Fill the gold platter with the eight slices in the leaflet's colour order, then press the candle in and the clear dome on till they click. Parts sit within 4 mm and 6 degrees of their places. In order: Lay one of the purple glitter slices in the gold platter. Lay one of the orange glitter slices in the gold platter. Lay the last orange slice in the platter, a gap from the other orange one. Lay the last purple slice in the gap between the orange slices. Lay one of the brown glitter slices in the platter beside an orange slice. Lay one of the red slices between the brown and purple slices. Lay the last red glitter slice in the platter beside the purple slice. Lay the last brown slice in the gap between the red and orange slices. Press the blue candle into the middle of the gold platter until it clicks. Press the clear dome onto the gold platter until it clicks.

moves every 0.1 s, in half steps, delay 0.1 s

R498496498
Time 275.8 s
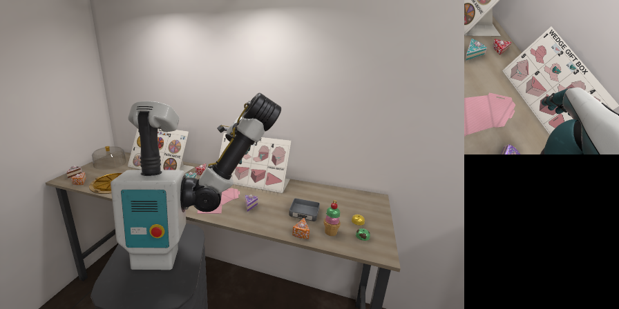C521 R506626578500600500502500600096t515488623i521606624m504606625r487607622l472604602e520548479

R498492498
R498484496e504492498
R498472496e504480498
R498460496502500500500e504466498
R498450496e502458496
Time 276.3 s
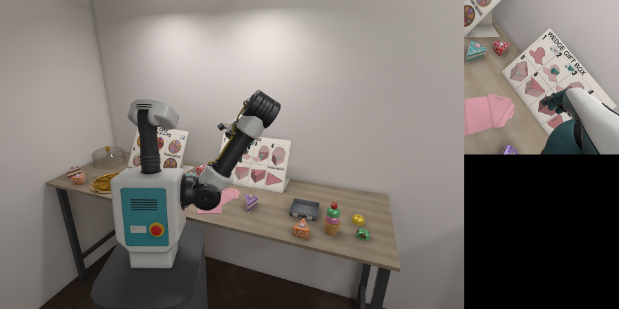C521 R506622578500600500502500600096t515488623i521606624m504606625r487607622l472604602e519544479

R497434490504500500500e498450486
R496412486506500499500e496444470
R496410484508500499500e500446468
R496420486e505450473
R499428488504500500500e508452479
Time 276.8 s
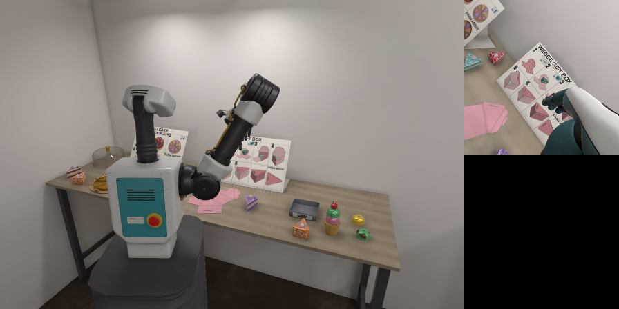C521 R506606576500600505502495600096t515488623i521606624m504606625r487607622l472604602e517532474

R499430490504500500500e508452479
R497426490504500500500e507454477
R495430491504500500500e508454481
R497430490504500500500e508452481
R497430490e508454483
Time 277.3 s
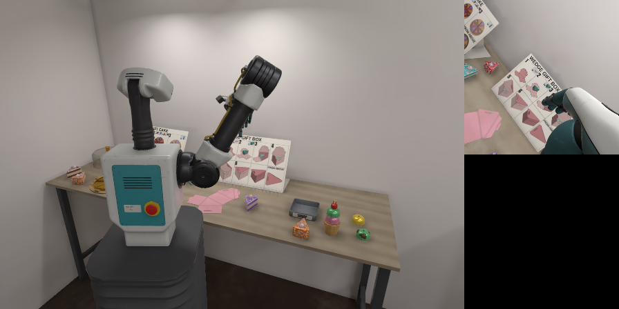C521 R506587573500600509502491600096t515488623i521606624m504606625r487607622l472604602e517517468

R497432492502500500500e508454483
R497434492502500500500e508454485
R497434494502500500500e508454485
R497436494502500500500e508454487
R495436495502500500500e509454489
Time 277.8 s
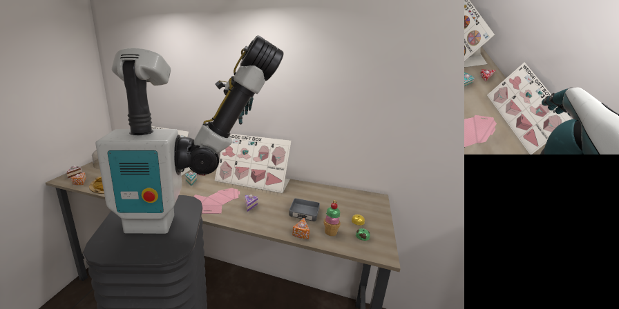C521 R506572571500599511502489599096t515488623i521606624m504606625r487607622l472604602e517504465

R496440497e509456491
R496438497e509454491
R496440498500500500500e509454493
R496442498e509456495
R496450498500500500500e510456499
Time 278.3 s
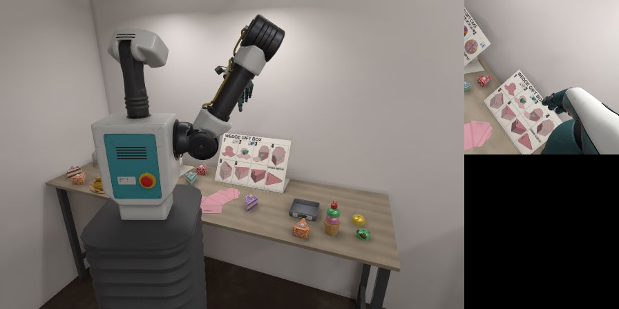C521 R506559571500599513502487599096t515488623i521606624m504606625r487607622l472604602e517494463

R496460500e520466502
R496472500e520478502
R498484500e516492500
hold
hold
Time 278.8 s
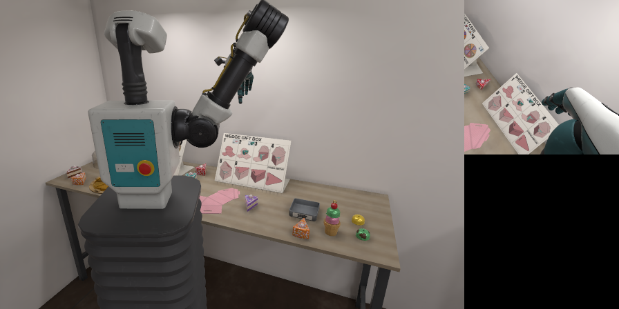C521 R506552570500599512502488599096t515488623i521606624m504606625r487607622l472604602e519485463

hold
R496494500
hold
hold
Rr500499500
Ri501500500m501500500r500480501l501492504
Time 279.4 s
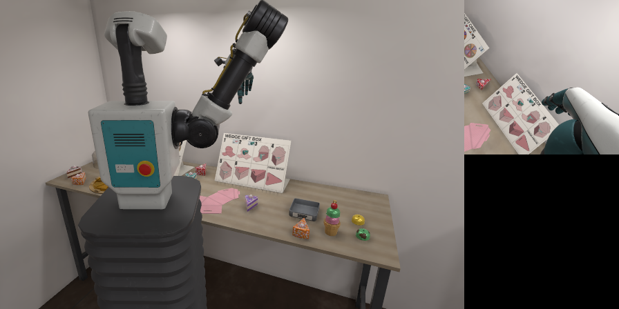C521 R506552570500599512502488599096t515488623i521606624m504606625r487606622l472604602e519485463

Ri502500500m502500500r501448487l503463506
Ri502500500r502438457l507439486
Rr502459447l506447460
Rl504474456
Rr501499488
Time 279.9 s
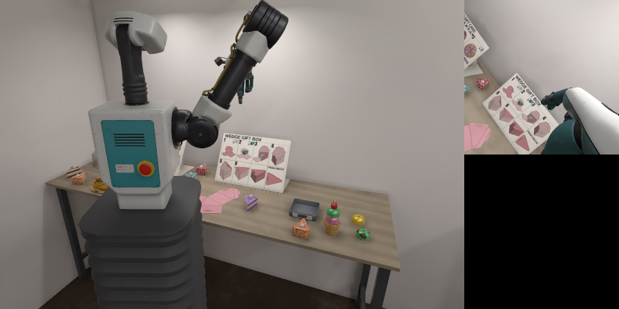C521 R506552570500599512502488599096t515488623i523606624m506606625r490540571l479538571e519485463

Rr501500498l500501489
Rr500500498l500501496
R498498500r500501496l500501497
R500498502500498500500r500500498
R504502502502496502500r500500499
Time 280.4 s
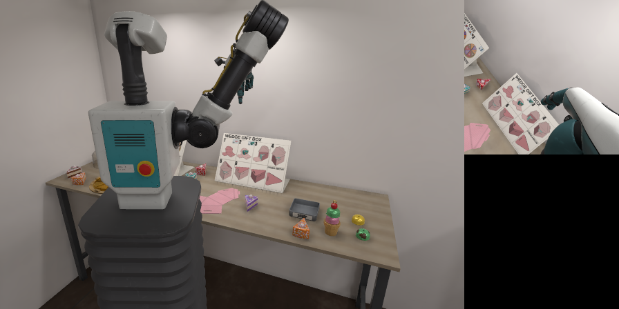C521 R506552570500599512502488599096t515488623i523606624m506606625r490540567l478539560e519486463

R510504503505496505500
R514508502505496507500
R517512504505494507500
R515514506507494507500
R513514506509494507500
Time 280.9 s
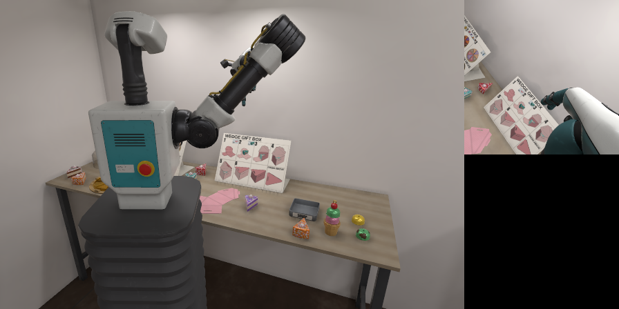C521 R510555571494599516498484599096t515488623i523606624m506606625r490540567l478539560e530494462

R511514509509496507500
R509516509509496507500
R507514509507496507500
R503510508507496505500
R501506506504498503500
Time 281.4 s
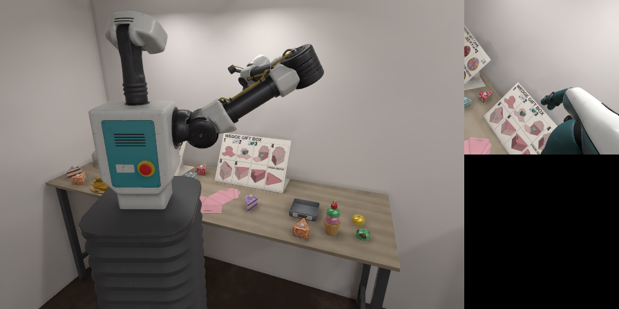C521 R513559574487597523496477597096t515488623i523606624m506606625r490540567l478539560e546514462

hold
hold
hold
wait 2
R496496502
R494494503
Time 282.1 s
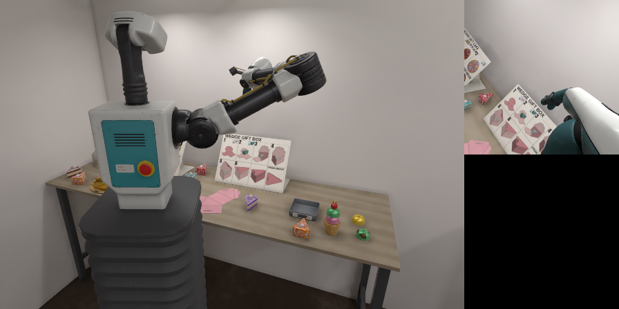C521 R513560574486596524496476597096t515488623i523606624m506606625r490540567l478539560e548516462

hold
hold
hold
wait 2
R498498500
hold
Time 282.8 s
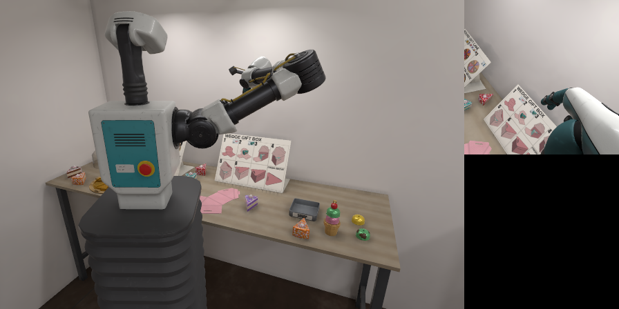C521 R513559574486596524496476597096t515488623i523606624m506606625r490540567l478539560e547515462

hold
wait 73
R498498502
R500500502
R504506503500502500500
R511514505500504498500
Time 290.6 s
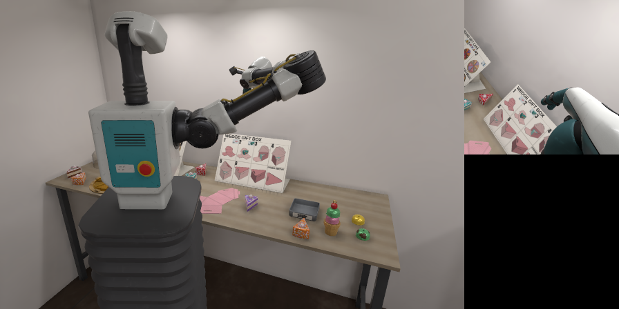C521 R513560574486596524496476597096t515488623i523606624m506606625r490540567l478539560e547516462

R517522508498504496500
R523532507496504497500
R527540509496506497500
R533550508495508495500
R539558509493512493500
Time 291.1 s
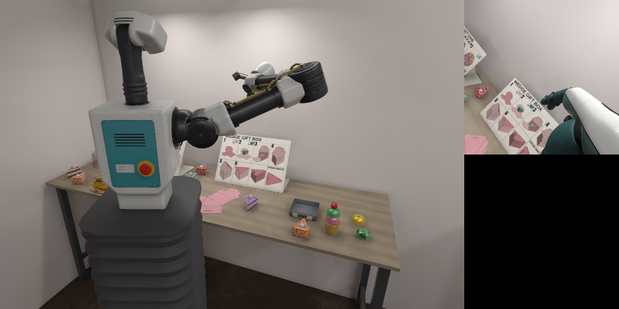C521 R519568576489597522499478598096t515488623i523606624m506606625r490540567l478539560e552527465

R543566507493512493500
R549574504491514493500
R552584500491516491500
R558592495489520489500
R559602487489522489500
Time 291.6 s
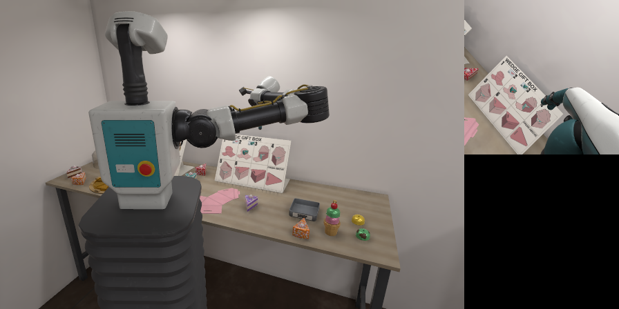C521 R532586576497599516509485598096t515488623i523606624m506606625r490540567l478539560e556545467

R562610478487526490500
R561618468485528490500
R561626456482530488500
R556628445480530486500e483602478
R551622439480530488500e479600474
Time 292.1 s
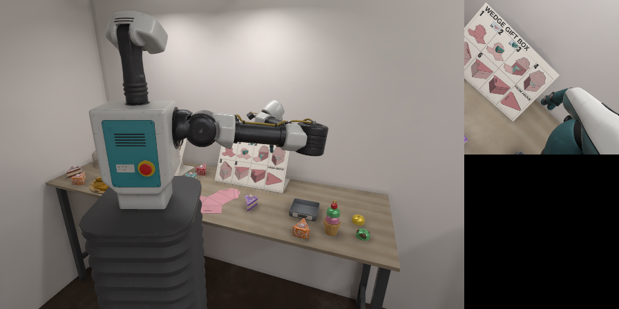C521 R548615568508600502531495595096t515488623i523606624m506606625r490540567l478539560e555573464

R540604449485524492500
R525580473490516499500
R509560495495508505500
R495554511495504511500
R488552516495500509500
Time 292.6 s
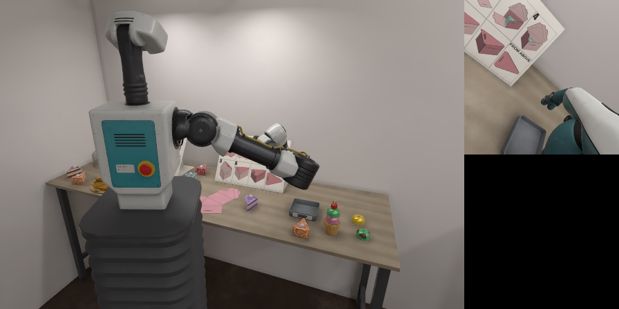C521 R556637560509599491545504589096t515488623i523606624m506606625r490540567l478539560e545598462

R478550519493496507500
R470548522491494505500
R460544523491490505500
R451542526491488507500
R443538527489486507500
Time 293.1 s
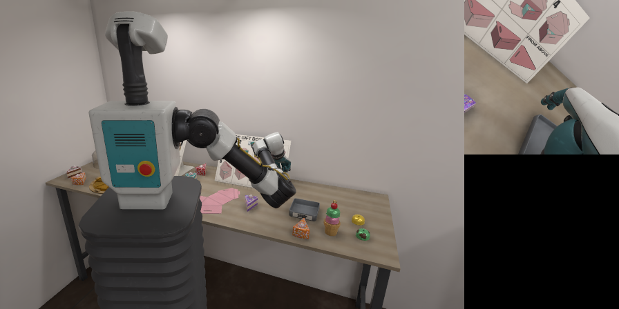C521 R549650565503599484540513591096t515488623i523606624m506606625r490540567l478539560e529616472

R437534530489486509500
R435528530491484509500
R433522530491484507500
R433518528493484507500
R435512526493484507500
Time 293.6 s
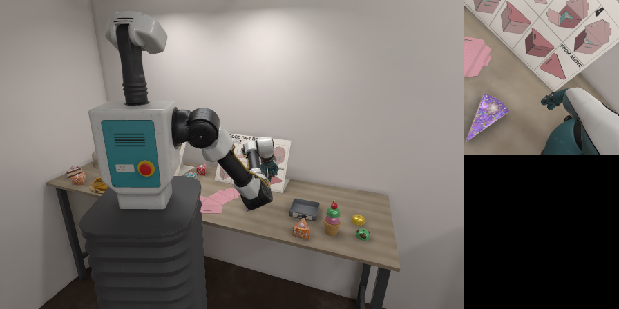C521 R534658572498597476527524593096t515488623i523606624m506606625r490540567l478539560e513625485

R440508521495484507500
R448504518495486505500
R456502515497488504500
R465500512498492504500
R475498507498494502500
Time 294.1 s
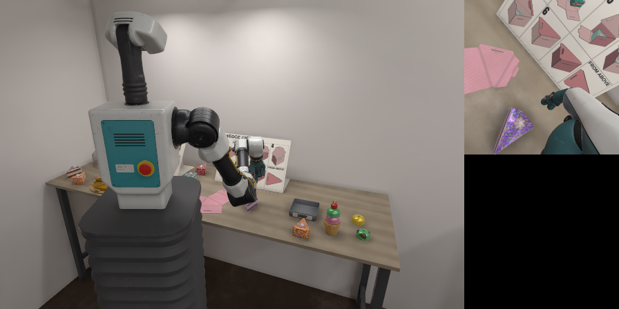C521 R522660576497596471515529594096t515488623i523606624m506606625r490540567l478539560e504626492

R486498504
R492496501
hold
R498496498
hold
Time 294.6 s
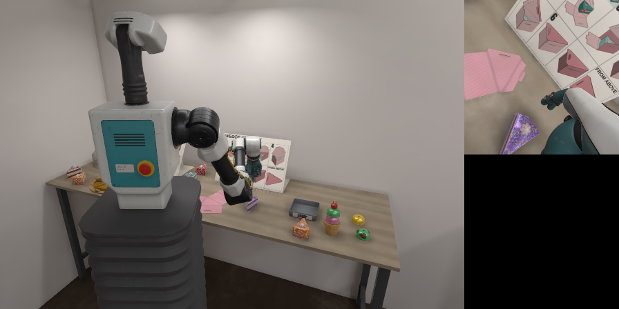C521 R519660578496595470512530595096t515488623i523606624m506606625r490540567l478539560e501626494

hold
hold
hold
R500496496
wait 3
R498504498500508500500t500506501i500491501m500493500
R498514498500518500500t500512501i500485501m500488500
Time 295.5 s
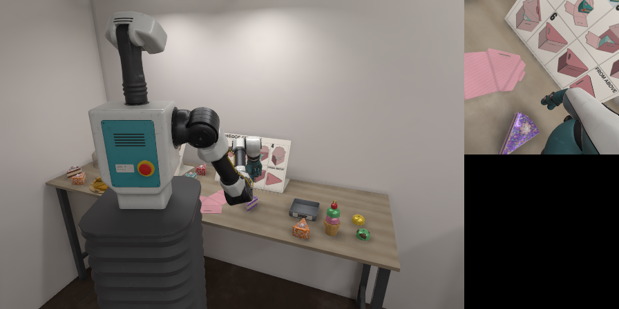C521 R519661577496595470514530594096t515489623i523603625m506604625r490540567l478539560e501627493

R498522498500524500500t500514501i501486500m500488500
R498522500502524500500t500513500i501489500m500488500
R498514500502518500500t500513500i500488500m500488500
Rt500513500i500489500m500488500
R498498498t500506500i500495500m500489500
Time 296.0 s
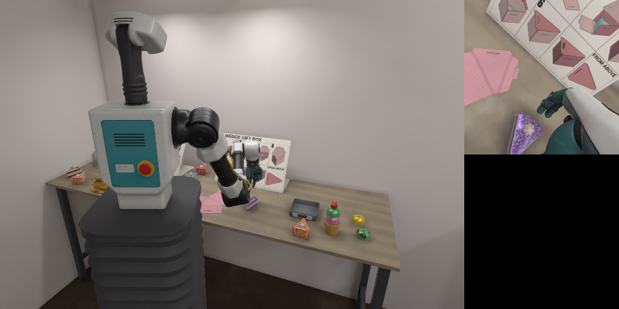C521 R519665577491596472528530591060t515509624i524582625m506586625r490540567l478539560e499628492

Rt500504500i500497500m500495500
Rt500503500m500497500
Rt500509499i499494499m500496499r500500498l501500499
Rt500504500i500497500m500497500r500500499l501500500
Rt500499500i500501500m501500500
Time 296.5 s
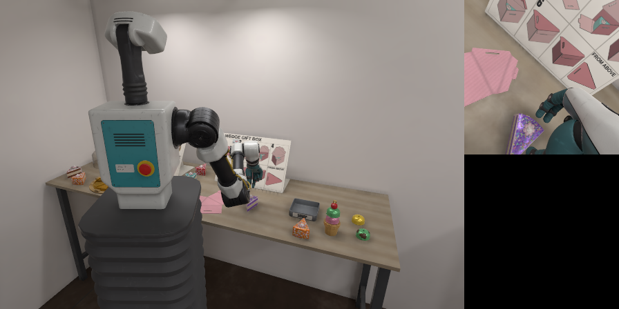C521 R519665577491596472529529591041t515520624i523575625m506576625r490540565l479539559e499628492

Rr500500501
hold
Rm500501500
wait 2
R505524505
R511552511
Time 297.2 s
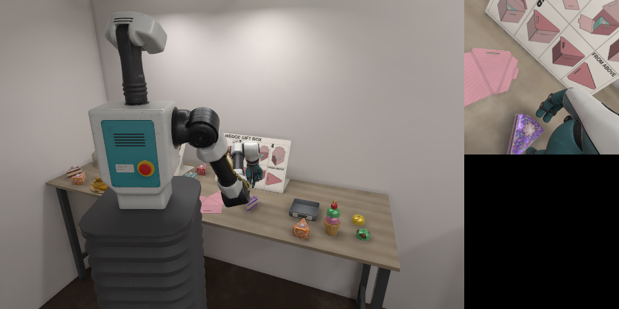C521 R519667578491596472529529591046t515516624i524577625m507578625r490540566l479539560e499628493

R509564509498502500500
R502552504
R498536500
R498526498
R498512498
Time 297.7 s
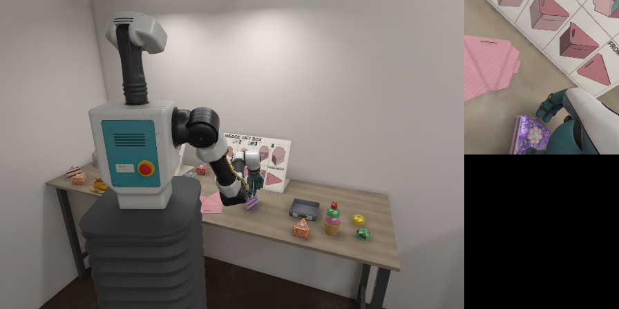C521 R520679579491595471529530591046t515516624i524577625m507578625r490540566l479539560e497628494

hold
R498498498
hold
hold
Rt500512500i500489500m500488500
hold
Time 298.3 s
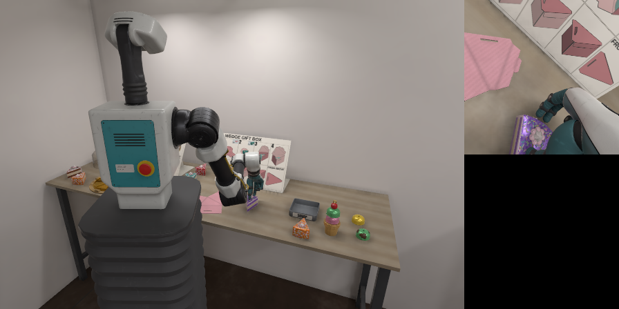C521 R520680579491595471529530591042t515518624i524575625m507575625r490540566l479539560e497628494

R498498498t500512500i500488500m500488500
Rt500504499i500500499m500500499r500500499
Rt501513497i499498499m499497498r500500497l500500498
Rt502521494i499495498m499494496
Ri499492498m499492496r500500497l501500497
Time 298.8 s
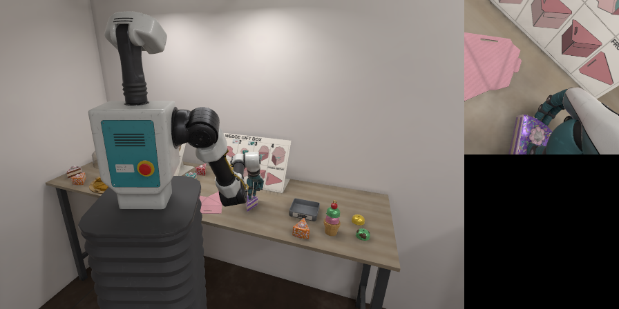C521 R520680579491595471529530591034t515522625i524571625m506571626r490540565l479539558e497628494

Rt502521495i499489498m500489497r500500497
Rm500489497r500500497l501500497
Rr500500497
Rr500500497l500500498
Rr500500497l500500498
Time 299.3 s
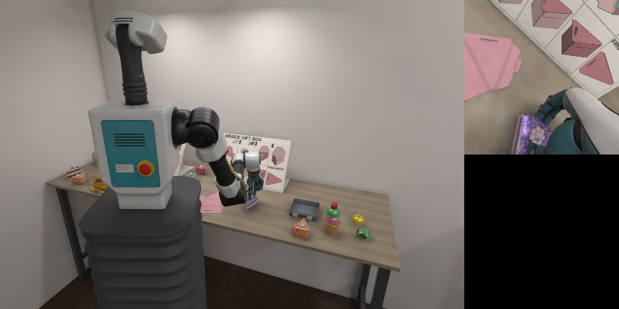C521 R520680579491595471529530591033t515522625i524570625m507570625r490540560l479539554e497628494

R500496498
Rr500501498l500501498
R498488498
R498476498
R500456496500494500500r499501499l500501499
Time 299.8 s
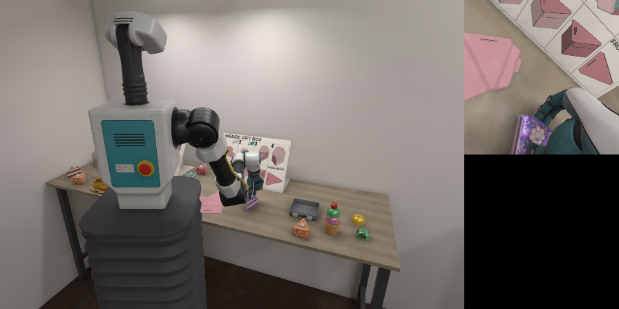C521 R520679579491595471529530591033t515522625i524570626m507570625r491540557l479540552e497628494

R501436490500484502500
R502426480500466502500
R502424468500448502500t501521494r500502499l500501500
R501438458498434502500
R500458452500430500500
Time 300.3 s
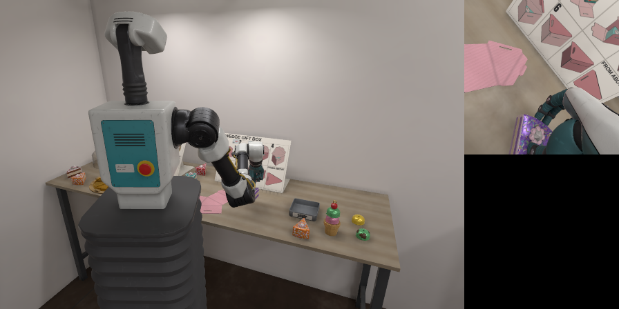C521 R521663574499595470499530595033t515523624i524570626m507570625r490542556l478542551e506626489

R500476450500428500500
R498488448500428500500
R498492448500428500500
R495494446498430500500
R496490448498430500500
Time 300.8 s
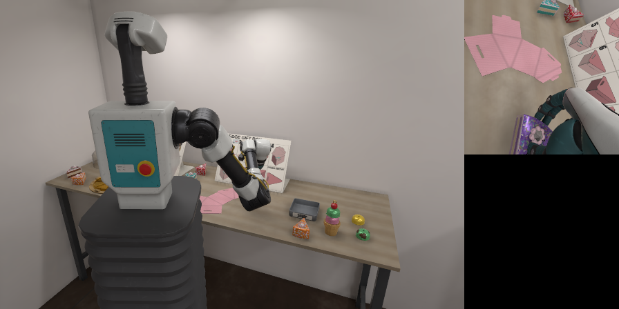C521 R522660562517595475446530578033t515523624i524570626m507570625r490543556l478542551e518623479

R496486448500430500500
R496484448500430500500
R498482448500430500500
R498482448500430500500
R498482448500430500500
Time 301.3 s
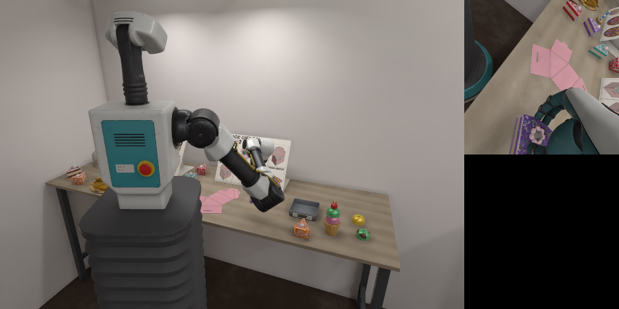C521 R522657551528595488414531540033t515523624i524570626m507570625r490543556l478542551e526619473

R498480448500432500500
R500480450498432500500
R500482454498438502500
R499484462498448502500
R499488474498466502500
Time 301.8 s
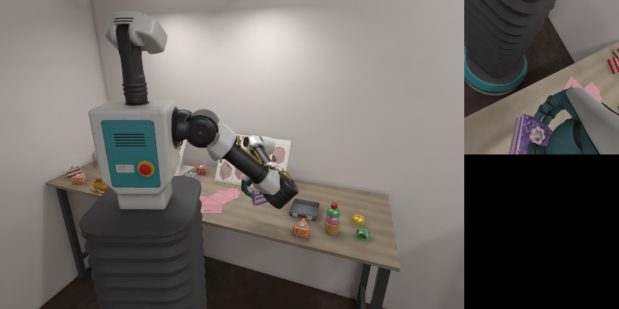C521 R522653539530595506406530485033t515523624i524570626m507570625r490543556l478542551e537609465

R498492486498482500500
hold
hold
hold
hold
R498498502
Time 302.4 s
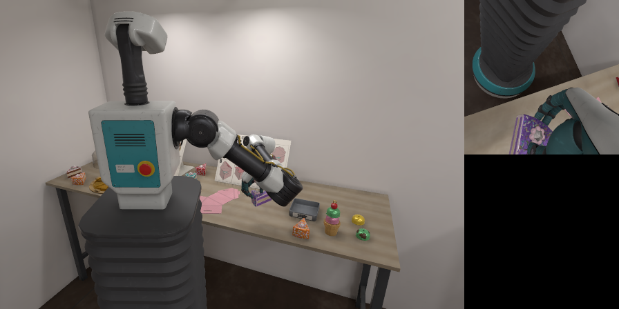C521 R523653537529595508407530477033t515523624i524570626m507570625r490543556l478542551e538608465

hold
hold
hold
B501501502
B505505508
R496498502 B512511518
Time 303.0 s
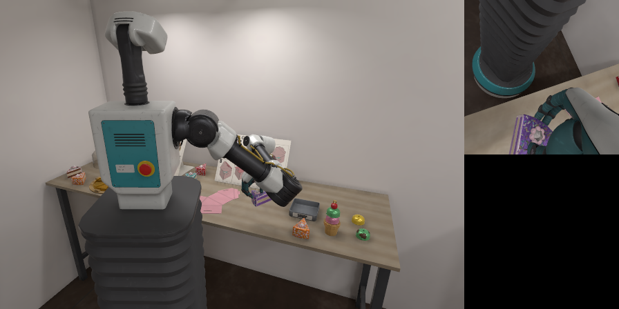C521 R522653538529595508407530477033t515523624i524570626m507570625r490543556l478542551e537608467

B518518527
B524525537
B529531545
B535536554
B538540560
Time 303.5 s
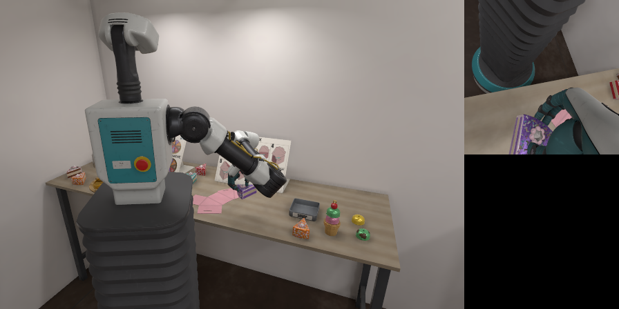C521 R500653560528595511411530466033t515523624i524570626m507570625r490543556l478542551e521609495

B542545567
B545549573
B547552577
B548554579
B550555580
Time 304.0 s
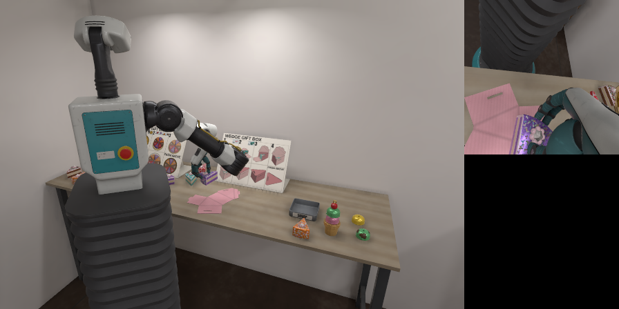C521 R454653593525595517421530447033t515523624i524570626m507570625r490543556l478542551e492609530

B550555581
B550555581
B549554580
B547551576
B544549571
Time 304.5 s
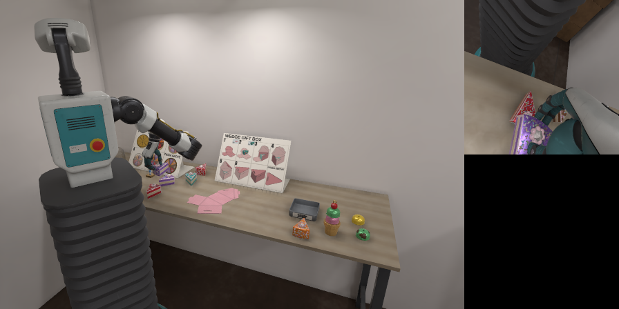C521 R385653618519595523439530426033t515523624i524570626m507570625r490543556l478542551e440609569

B541545566
B538541560
B533535553
B528529544
B523523536
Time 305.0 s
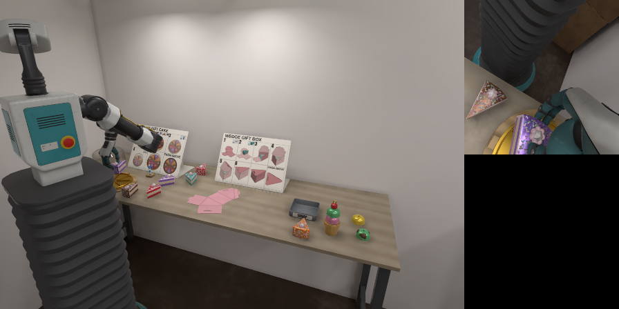C521 R327653624513595527458530415033t515523624i524570626m507570625r490543556l478542551e393608588

B517517527
B510511517
B505505508
hold
hold
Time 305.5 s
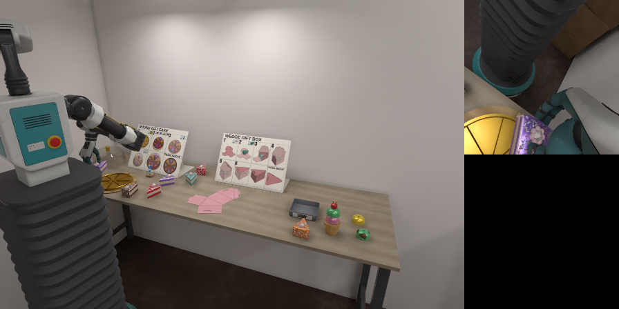C521 R305653622511595528465530411033t515523624i524570626m507570625r490543556l478542551e374608593

hold
hold
hold
R500526504500502500500
R505556509500504502500
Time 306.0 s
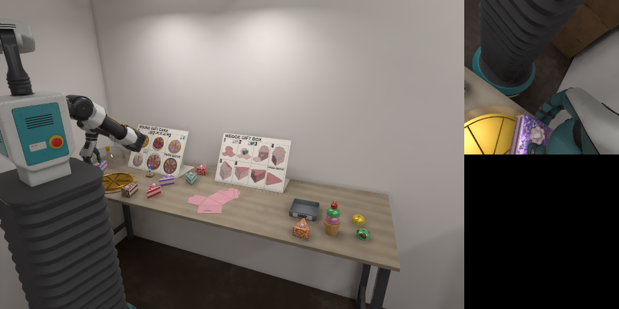C521 R306653622511595528465530411033t515523624i524570626m507570625r490543556l478542551e373609592

R507576507
R502576504
R500566500502500500500
R500554498
R500538500
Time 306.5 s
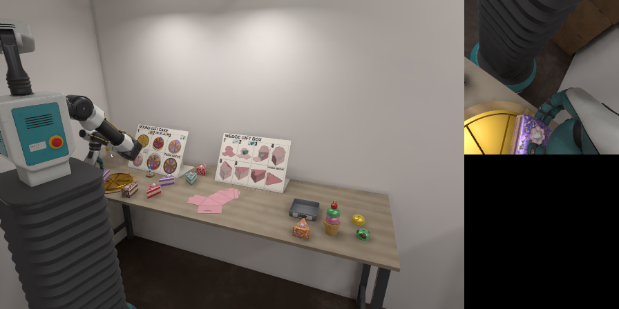C521 R307670624510595528463530412033t515523624i524570626m507570625r490543556l478542551e368619583

R500532502
R500524502
R500518500
R500508500
R498502498
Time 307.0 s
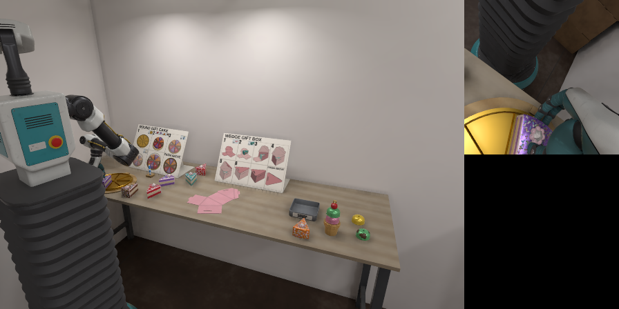C521 R307678624510595528463530412033t515523624i524570626m507570625r490543556l478542551e366622581

hold
hold
hold
R498496498t501511498i499495499m500495499
Rt501500500i500499500m500499500
R498496498t500498500i500502500m500502500
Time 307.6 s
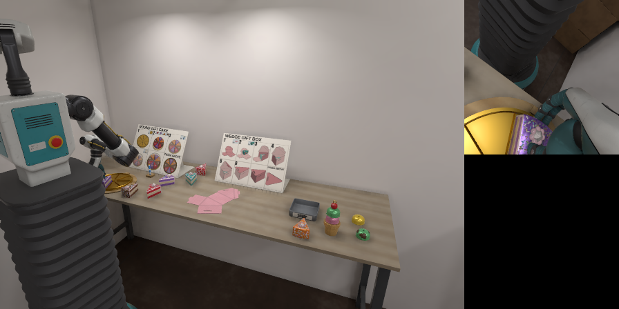C521 R307678624510595528463530412034t515522624i524571626m507571626r490543556l478542551e365622581

R498496498t500496500i500504500m500504500
Rt500495500i500507500m500507500r500499502l500499501
R498492498r500497503l501498505
R498470498t500498500i500503500m500503500r500498506l500499503
R492446497498504502500r500499504l501498503
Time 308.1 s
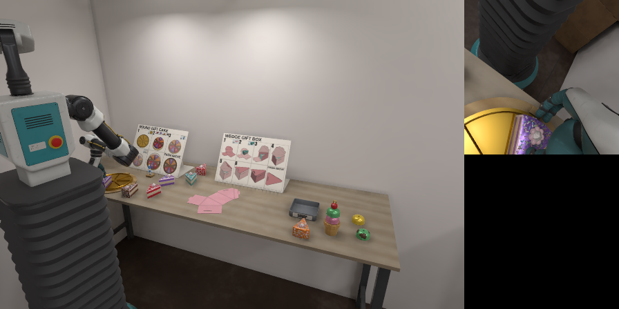C521 R307677624510595528463530412047t515516625i524578626m507578626r490541558l478540554e366622581

R461438495491516511500l501498503
R429444495480530521500r500500502
R407460511473544523500r500500502l500500502
R405476534469552524500r500500502l500500502
R401486550467558526500r500500502
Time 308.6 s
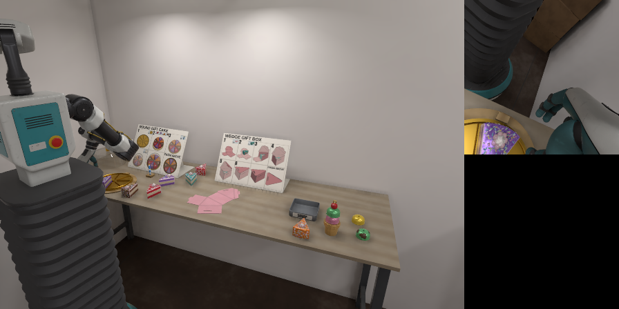C521 R293665625503599514442513420047t515516625i524578626m507578626r490540563l479539558e364618587

R402490558469558530500r500500502
R415498567471560530500r500500502l500501501
R432506569475558527500
R443506565479554527500
R450502552487544524500
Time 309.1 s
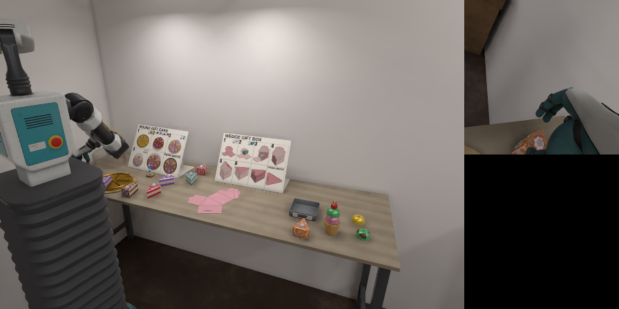C521 R271665641479597491411477461047t515516625i524578626m507578626r490540566l479539560e349617594

R467498530494526517500
hold
hold
hold
R502498498
